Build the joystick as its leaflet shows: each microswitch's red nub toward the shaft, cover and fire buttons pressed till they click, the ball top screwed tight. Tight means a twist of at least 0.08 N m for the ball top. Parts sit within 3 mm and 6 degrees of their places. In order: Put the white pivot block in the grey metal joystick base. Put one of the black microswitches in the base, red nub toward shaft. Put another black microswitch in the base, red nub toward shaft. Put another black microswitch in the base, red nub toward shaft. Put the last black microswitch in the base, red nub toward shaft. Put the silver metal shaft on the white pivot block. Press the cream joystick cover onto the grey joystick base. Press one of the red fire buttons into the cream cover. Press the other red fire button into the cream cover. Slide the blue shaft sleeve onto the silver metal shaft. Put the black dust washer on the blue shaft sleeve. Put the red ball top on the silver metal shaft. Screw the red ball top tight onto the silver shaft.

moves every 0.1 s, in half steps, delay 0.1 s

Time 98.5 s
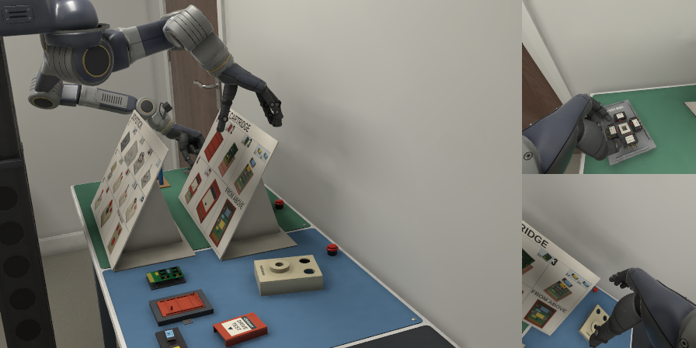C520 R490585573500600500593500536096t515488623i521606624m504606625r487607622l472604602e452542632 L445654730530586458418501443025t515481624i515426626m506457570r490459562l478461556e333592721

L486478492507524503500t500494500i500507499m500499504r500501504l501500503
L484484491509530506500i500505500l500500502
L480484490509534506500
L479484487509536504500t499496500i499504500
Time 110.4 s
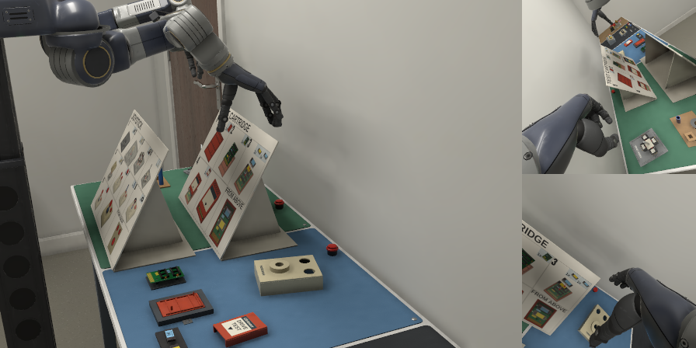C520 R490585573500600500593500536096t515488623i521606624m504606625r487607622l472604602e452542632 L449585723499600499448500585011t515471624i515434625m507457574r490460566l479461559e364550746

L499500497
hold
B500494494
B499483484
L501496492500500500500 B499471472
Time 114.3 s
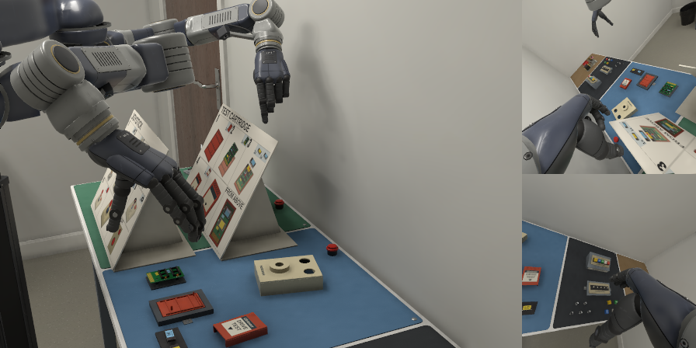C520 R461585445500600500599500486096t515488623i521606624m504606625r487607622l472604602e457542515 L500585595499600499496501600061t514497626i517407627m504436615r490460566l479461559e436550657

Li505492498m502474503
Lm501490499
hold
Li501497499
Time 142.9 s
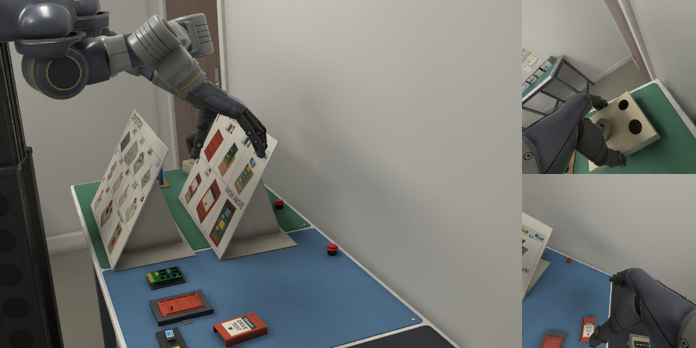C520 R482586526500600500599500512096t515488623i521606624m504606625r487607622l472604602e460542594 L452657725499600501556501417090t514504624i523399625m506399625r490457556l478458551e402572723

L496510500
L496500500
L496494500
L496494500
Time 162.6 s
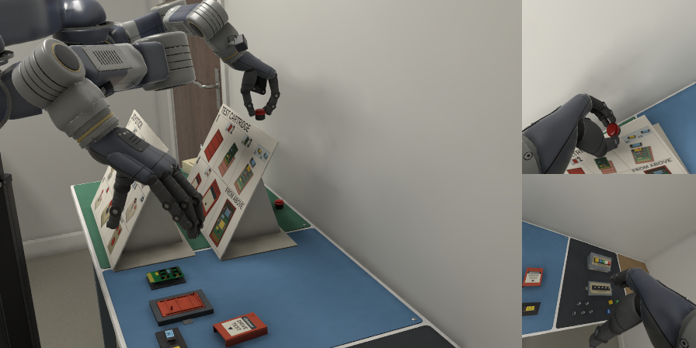C520 R460585447500600500599500485096t515488623i521606624m504606625r487607622l472604602e457542517 L494584601499600502408500460022t515474624i524437625m506437625r490458558l478459553e431542662

L456510545498518498500
L473508524500512500500
L489504508
hold
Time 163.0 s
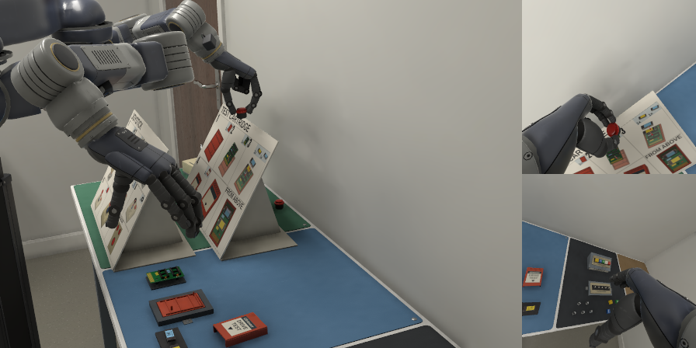C520 R460585447500600500599500485096t515488623i521606624m504606625r487607622l472604602e457542517 L486586610500600500404500472022t515474624i524437625m506437625r490458558l478459553e415549667

L498500498
hold
hold
hold
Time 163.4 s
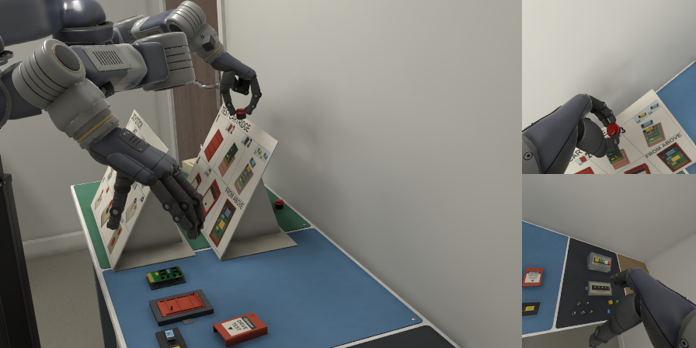C520 R460585447500600500599500485096t515488623i521606624m504606625r487607622l472604602e457542517 L486586610500600500404500472022t515474624i524437625m506437625r490458558l478459553e415549667

hold
L498500498
hold
hold
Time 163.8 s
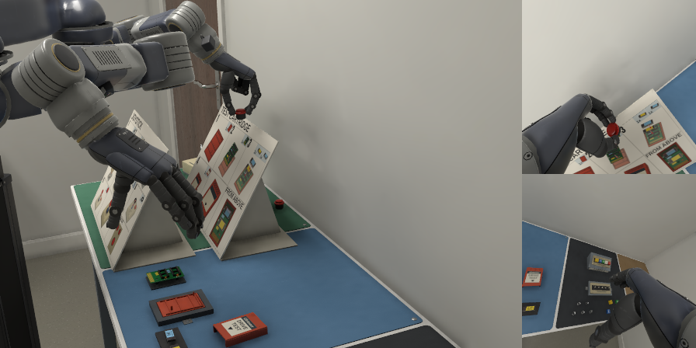C520 R460585447500600500599500485096t515488623i521606624m504606625r487607622l472604602e457542517 L486586610500600500404500472022t515474624i524437625m506437625r490458558l478459553e415549667

hold
B499502500
B498510500
B495521500
B493531499
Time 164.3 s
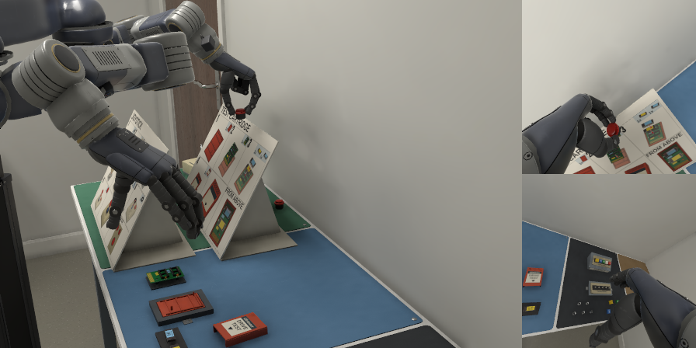C520 R460586449500600500599500485096t515488623i521606624m504606625r487607622l472604602e456542522 L485586612500600501404500472022t515474624i524437625m506437625r490458558l478459553e415549671

L496502513498500500500 B491540499
B489548500
B487553500
B486557499
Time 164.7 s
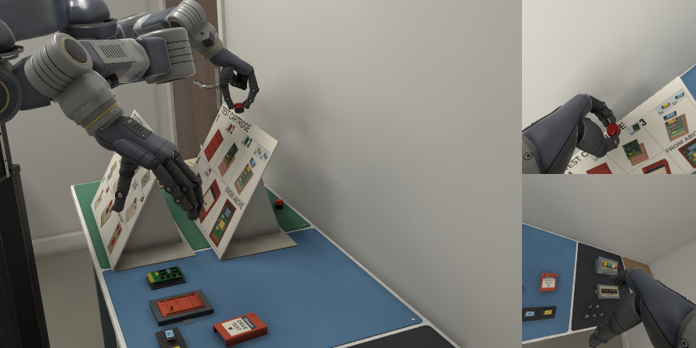C520 R459585466500600500599500485096t515488623i521606624m504606625r487607622l472604602e455542537 L484586629500600500404500472022t515474624i524437625m506437625r490458558l478459553e413549686

Lt502492498i499504499m500502499r500499499l500500499 B486559499
B486558499
B487556499
B488552499
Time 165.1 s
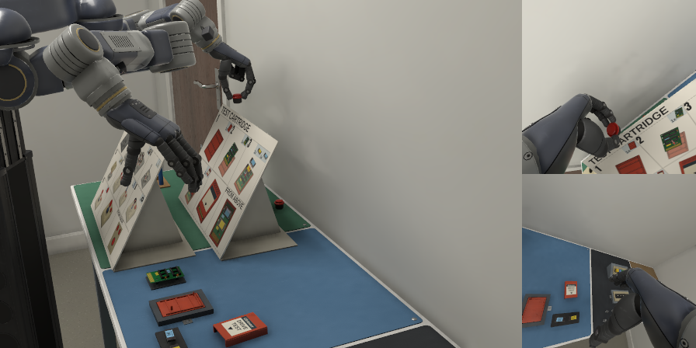C520 R456585496500600500599500485096t515488623i521606624m504606625r487607622l472604602e453542569 L482587659500600500404499473022t516473624i524437625m506436625r490457557l478459552e411549718

B489545500
B491537500
B493528500
B496518499
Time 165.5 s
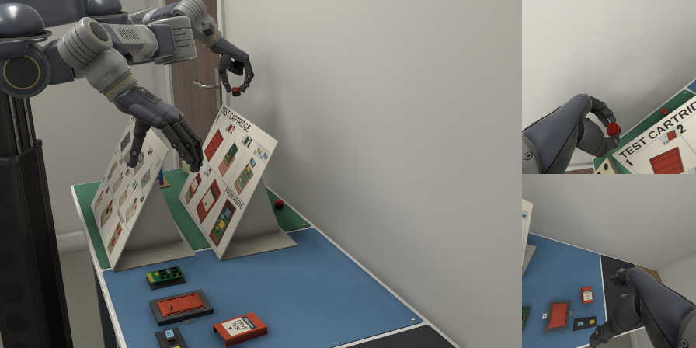C520 R455585514500600500599500485096t515488623i521606624m504606625r487607622l472604602e452542583 L481587677500600499404499473022t516473624i524437625m506436625r490457557l478459552e411549733

B498508500
Lt500493498
hold
hold
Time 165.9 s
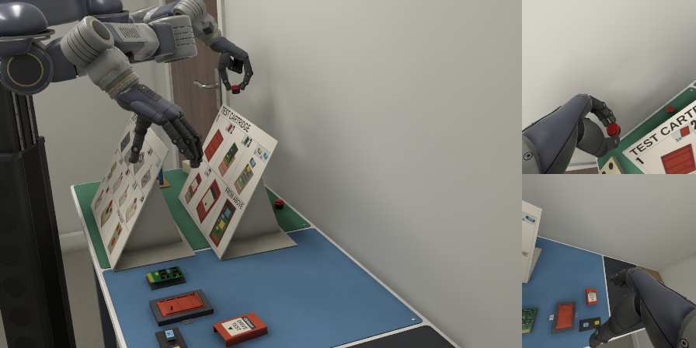C520 R454585518500600500599500485096t515488623i521606624m504606625r487607622l472604602e451542588 L480586681499600500404500473022t516473624i524437625m506436625r490457557l478459552e411549738

hold
hold
hold
hold
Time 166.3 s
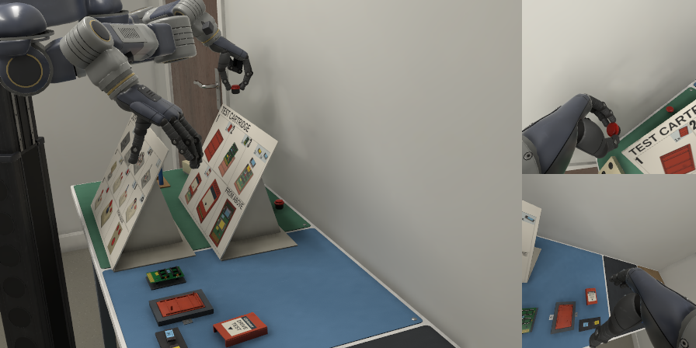C520 R454585518500600500599500485096t515488623i521606624m504606625r487607622l472604602e451542588 L480587681500600500404499473022t515473624i524437625m506436625r490457557l478459552e410549738

hold
hold
hold
hold
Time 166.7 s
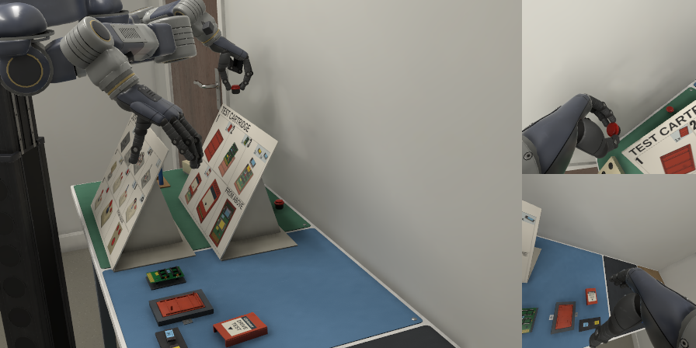C520 R454585518500600500599500485096t515488623i521606624m504606625r487607622l472604602e451542588 L480586681499600500404499473022t515473624i524437625m506436625r490457557l478459552e410549738

hold
hold
L476484491500506500500
L453466485500514500500
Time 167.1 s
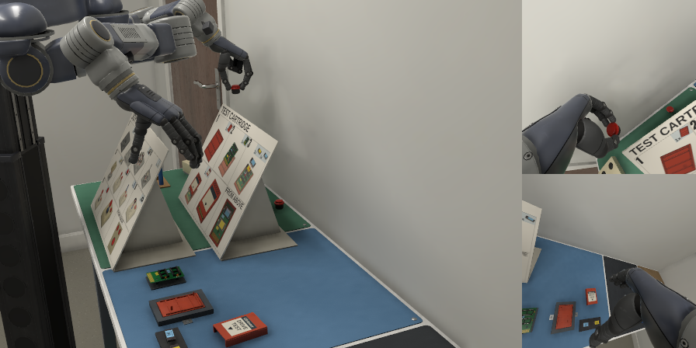C520 R454585518500600500599500485096t515488623i521606624m504606625r487607622l472604602e451542588 L480586681500600500404499473022t515473624i524437625m506436625r490457557l478459552e410549738

L433452484500520500500
L419444486500524500500
L414436495500526502500e442518503
L419434510498528502500e451540495
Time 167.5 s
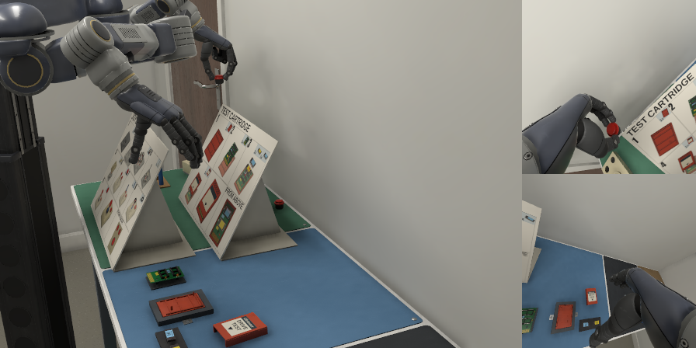C520 R454585518500600500599500485096t515488623i521606624m504606625r487607622l472604602e451542588 L467577678500600500401500486022t515473624i524437625m506436625r490457557l478459552e400548739

L439442535498526502500e447550494
L462452560498526502500e452554491
L492474580500526502500e468556487
L514504593500526502500e482566485
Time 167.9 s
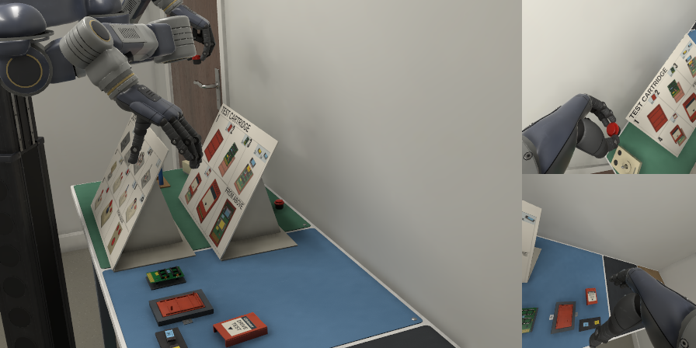C520 R454585518500600500599500485096t515488623i521606624m504606625r487607622l472604602e451542588 L454564688499600500400499509022t515473624i524437625m506436625r490457557l478459552e387562737

L528532591500526502500
L533552584500526502500
L531566572502526500500
L527576563502526500500e499556478
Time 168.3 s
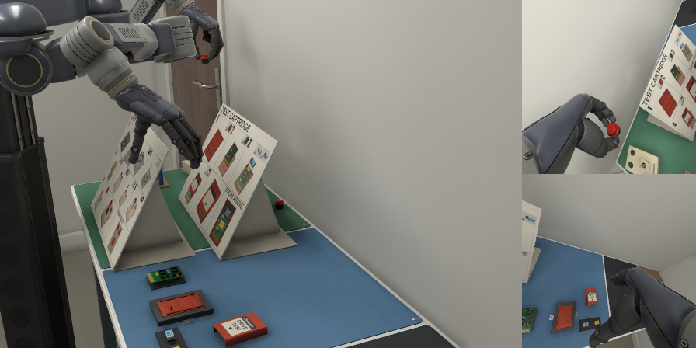C520 R454585518500600500599500485096t515488623i521606624m504606625r487607622l472604602e451542588 L460570706498600499404498526022t515473624i524437625m506436625r490457557l478459552e386573733

L522584553502528500500e498550476
L519590548502528500500e500548476
L514596540502526500500
L511598533502526500500
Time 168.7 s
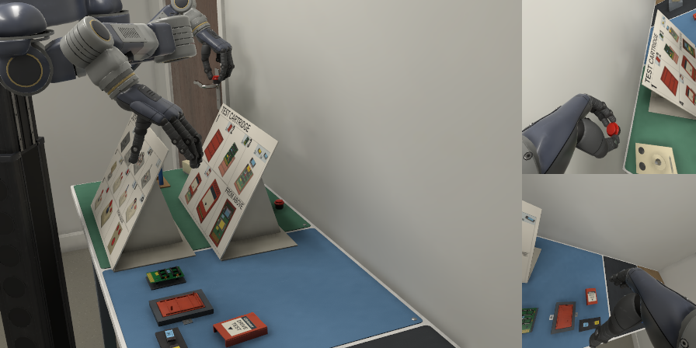C520 R454585518500600500599500485096t515488623i521606624m504606625r487607622l472604602e451542588 L466592720497600500412497548022t515473624i524437625m506436625r490457557l478459552e386588727

L506600525502526500500
L501602518502528500500
L496602515502528498500
L494602511502526498500t499493499i499505499
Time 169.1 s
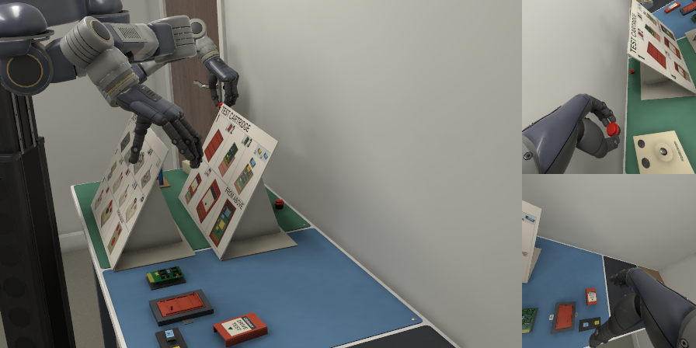C520 R454585518500600500599500485096t515488623i521606624m504606625r487607622l472604602e451542588 L467615725497600501424497565022t515473624i524437625m506436625r490457557l478459552e387597720

L489602506502526500500
L488600502502526500500e502518484
L490586499502522500500
L490566499502518500500
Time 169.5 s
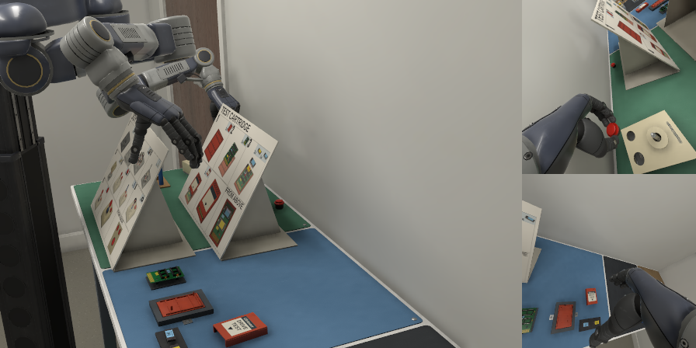C520 R454585518500600500599500485096t515488623i521606624m504606625r487607622l472604602e451542588 L466635727498600502437497577022t514474624i524437626m506436625r490457557l478459552e387601717

L493544497502512500500
L495528497t502493499
L498516498500502500500
L498508498
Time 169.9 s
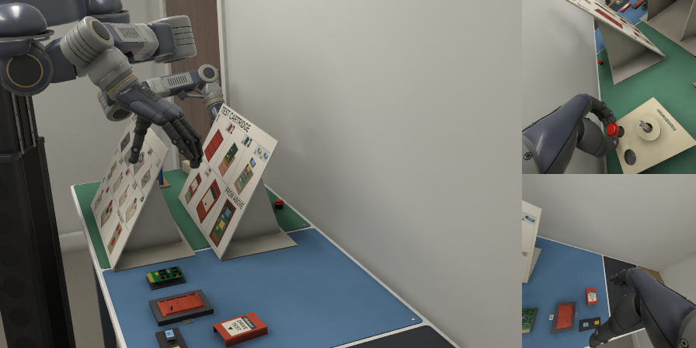C520 R454585518500600500599500485096t515488623i521606624m504606625r487607622l472604602e451542588 L465647727498600503444496583022t514474624i524437626m506436625r490457557l478459552e388603714

hold
hold
L498498500
hold
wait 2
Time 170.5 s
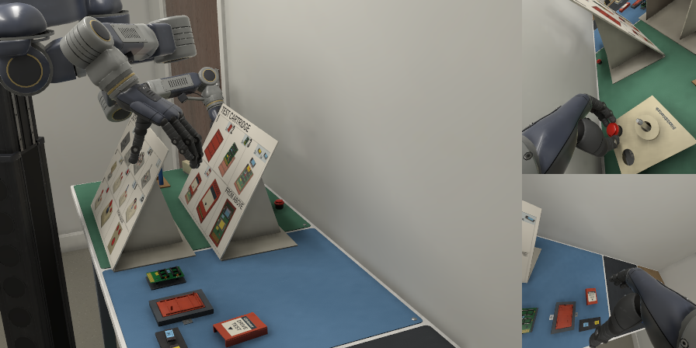C520 R454585518500600500599500485096t515488623i521606624m504606625r487607622l472604602e451542588 L465648727498600502445497583022t515474625i524437626m506436625r490457557l478459552e388603714

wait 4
L500498498
hold
hold
hold
L497504496503500506500
L499510494505500509500
L499512496
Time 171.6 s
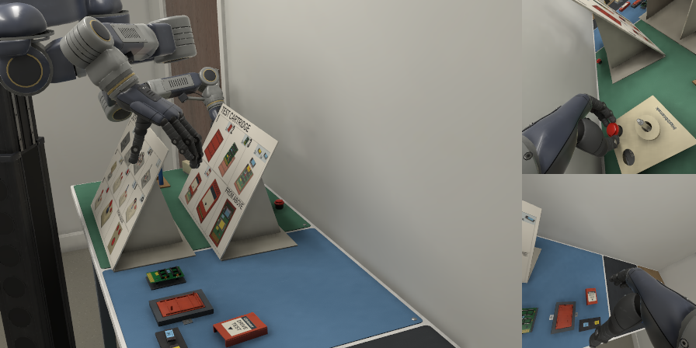C520 R454585518500600500599500485096t515488623i521606624m504606625r487607622l472604602e451542588 L465649727496600503445495583022t515474625i524437626m506436625r490457557l478459552e388603715

L498512498502500502500
hold
L498504498
hold
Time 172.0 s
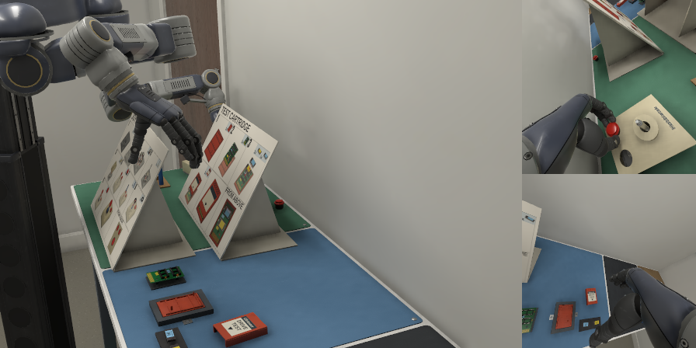C520 R454585518500600500599500485096t515488623i521606624m504606625r487607622l472604602e451542588 L465651726493600505445492583022t516474625i524437626m506437625r490457557l478459552e389603714

hold
hold
L498498498500500500500
Li499504499m500501500
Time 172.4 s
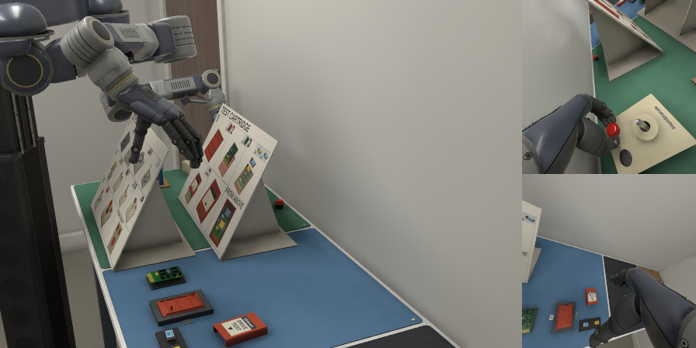C520 R454585518500600500599500485096t515488623i521606624m504606625r487607622l472604602e451542588 L465651726493600505445492583022t515474625i524437626m506437625r490457557l478459552e389603714

Lt500494498i499503499r500500501l501500501
Lr500501502l501500502
hold
hold
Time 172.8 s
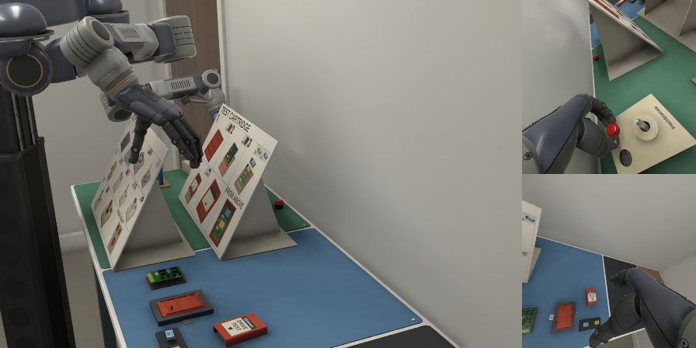C520 R454585518500600500599500485096t515488623i521606624m504606625r487607622l472604602e451542588 L465651726493600505445492583022t515474624i524437626m506436625r490458558l478459553e389603715

hold
L500500498t500497500i500502500m500501500
Lt500500501i500501500m500501500
Lt500501500i500498500m500498500
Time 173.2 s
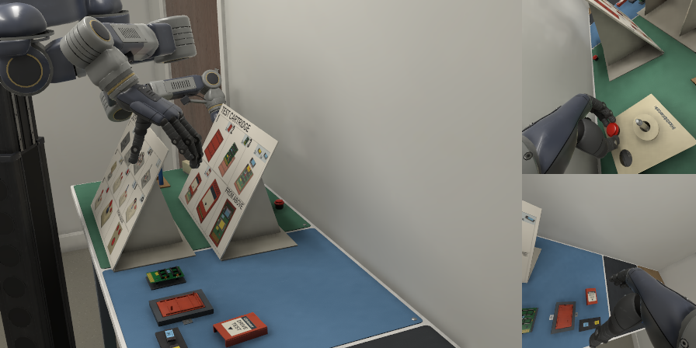C520 R454585518500600500599500485096t515488623i521606624m504606625r487607622l472604602e451542588 L465651726493600505445492583023t515475625i524437626m506437625r490458559l478459554e389603715

L498498498t500502500i500496500m500496500
L498490498t500503499i500495500m500495500
L498484498t500498500i500501500m500501500r500501507l500502506
L498482498t501486497i499508498m500507498r500501506l501502505
